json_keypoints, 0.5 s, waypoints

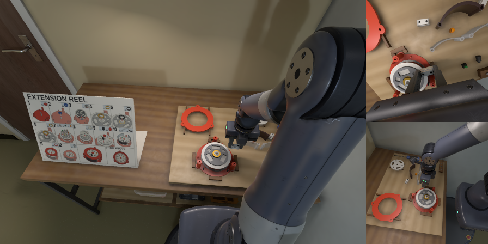R 402 -25 898, 1 -1 -100, -7 -100 1, 33. Base. Camera 16 159 1511, 62 5 -78, 7 -100 0
{"arm": {"points": [401.0, -24.4, 1018.1, 403.4, 0.9, 897.9, 400.0, -51.7, 898.3]}, "base": [0.0, 0.0, 0.000]}

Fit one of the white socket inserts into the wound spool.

{"arm": {"points": [407.3, 45.5, 1009.1, 407.9, 55.7, 889.2, 407.6, 35.7, 889.1]}, "base": [-0.4, -0.1, 0.000]}
